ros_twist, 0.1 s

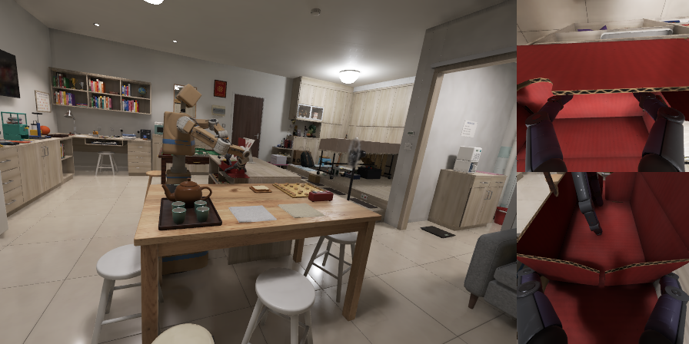R 449 -134 18, 2 82 -57, 100 -3 0, 126, tips 0 -88 135, 0 88 138. L 441 5 18, 30 -1 -95, 2 100 0, 92, tips 0 55 146, 0 -54 145. Base. Camera -91 -1855 386, 39 90 -19, 92 -38 9

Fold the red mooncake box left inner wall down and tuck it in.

right_twist: {linear: {x: 0.002, y: -0.004, z: 0.008}, angular: {x: 0.00, y: 0.00, z: 0.00}}
right_gripper: {position: 0.126}
right_thumb: {thumb_x: 0.000, thumb_y: -0.054, thumb_z: -0.032}
right_index: {index_x: 0.000, index_y: 0.084, index_z: -0.039}
left_twist: {linear: {x: 0.000, y: 0.000, z: 0.000}, angular: {x: 0.00, y: 0.00, z: 0.00}}
left_gripper: {position: 0.077}
left_thumb: {thumb_x: 0.000, thumb_y: 0.000, thumb_z: 0.000}
left_index: {index_x: 0.000, index_y: 0.000, index_z: 0.000}
cmd_vel: {linear: {x: 0.000, y: 0.000}, angular: {z: 0.00}}
